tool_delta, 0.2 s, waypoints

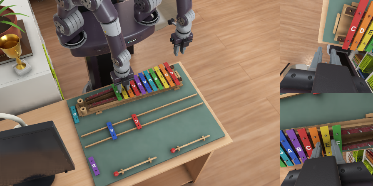R -65 1116 781, 0 100 0, -92 0 -40, 28. L 208 1073 975, -1 100 0, -92 0 -40, 25. Base. Camera 1189, 1 83 56, 100 -1 0

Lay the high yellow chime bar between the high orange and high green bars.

R500501501500500500503 L500500500 B500500500
